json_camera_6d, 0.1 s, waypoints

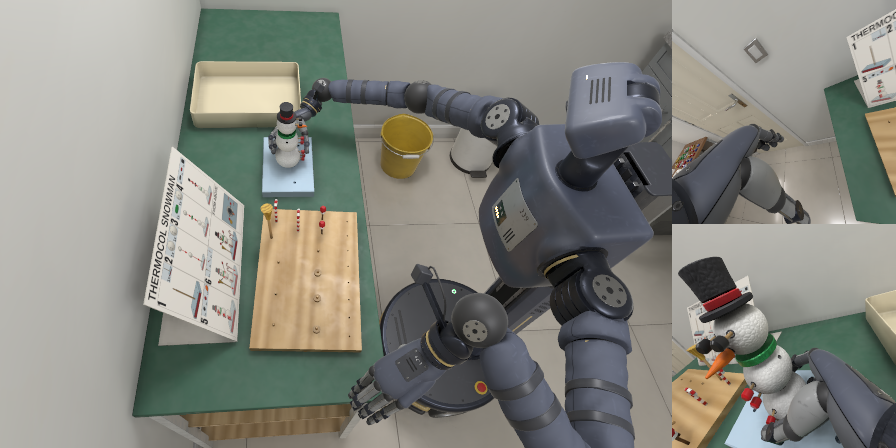R -141 -233 1336, 1 100 -2, -100 1 -10, 87, tips 15 -1 124, 23 100 126, 6 100 125, -10 40 66, -22 39 59. L 83 263 721, -7 54 84, 87 -37 31, 96, tips 15 12 123, 21 -106 124, 4 -106 125, -13 -107 122, -28 -104 102. Base. Camera 1090, 7 -54 -84
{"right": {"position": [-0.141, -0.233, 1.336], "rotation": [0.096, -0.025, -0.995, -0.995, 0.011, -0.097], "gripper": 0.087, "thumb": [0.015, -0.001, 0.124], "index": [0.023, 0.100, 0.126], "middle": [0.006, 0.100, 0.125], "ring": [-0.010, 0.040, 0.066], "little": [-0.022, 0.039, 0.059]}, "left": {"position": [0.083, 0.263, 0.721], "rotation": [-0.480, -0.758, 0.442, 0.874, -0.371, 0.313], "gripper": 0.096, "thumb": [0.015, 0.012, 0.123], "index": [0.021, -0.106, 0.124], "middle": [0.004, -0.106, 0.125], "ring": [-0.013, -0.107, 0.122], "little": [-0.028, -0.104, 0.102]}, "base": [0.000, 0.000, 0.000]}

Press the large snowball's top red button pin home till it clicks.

{"right": {"position": [-0.141, -0.233, 1.336], "rotation": [0.092, -0.021, -0.996, -0.996, -0.003, -0.092], "gripper": 0.064, "thumb": [0.015, 0.020, 0.125], "index": [0.023, 0.093, 0.128], "middle": [0.006, 0.090, 0.126], "ring": [-0.010, 0.040, 0.063], "little": [-0.021, 0.039, 0.057]}, "left": {"position": [0.083, 0.263, 0.721], "rotation": [-0.480, -0.758, 0.442, 0.874, -0.371, 0.313], "gripper": 0.096, "thumb": [0.015, 0.012, 0.123], "index": [0.021, -0.106, 0.124], "middle": [0.004, -0.106, 0.125], "ring": [-0.013, -0.107, 0.122], "little": [-0.028, -0.104, 0.102]}, "base": [0.000, 0.000, 0.000]}
